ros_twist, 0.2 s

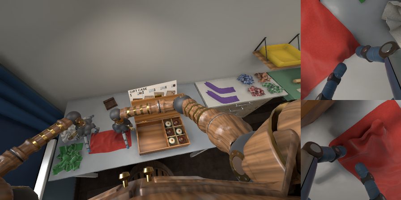R 484 134 55, 0 0 -100, -13 99 0, 32, tips 0 -26 179, 146 0 157, 0 26 179, -146 0 158. L 514 395 53, 0 0 -100, 2 100 0, 33, tips 0 26 179, 146 0 157, 0 -26 179, -146 0 157. Base. Camera 107 -10 1010, 55 -11 -83, -19 -98 0

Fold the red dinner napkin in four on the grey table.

right_twist: {linear: {x: -0.099, y: -0.003, z: 0.005}, angular: {x: 0.00, y: 0.00, z: 0.52}}
right_gripper: {position: 0.033}
right_thumb: {thumb_x: 0.000, thumb_y: 0.000, thumb_z: 0.000}
right_index: {index_x: 0.000, index_y: 0.000, index_z: 0.000}
right_middle: {middle_x: 0.000, middle_y: 0.000, middle_z: 0.000}
right_ring: {ring_x: 0.000, ring_y: 0.000, ring_z: 0.000}
left_twist: {linear: {x: 0.000, y: 0.000, z: 0.000}, angular: {x: 0.00, y: 0.00, z: 0.00}}
left_gripper: {position: 0.033}
left_thumb: {thumb_x: 0.000, thumb_y: 0.000, thumb_z: 0.000}
left_index: {index_x: 0.000, index_y: 0.000, index_z: 0.000}
left_middle: {middle_x: 0.000, middle_y: 0.000, middle_z: 0.000}
left_ring: {ring_x: 0.000, ring_y: 0.000, ring_z: 0.000}
cmd_vel: {linear: {x: 0.000, y: 0.000}, angular: {z: 0.00}}
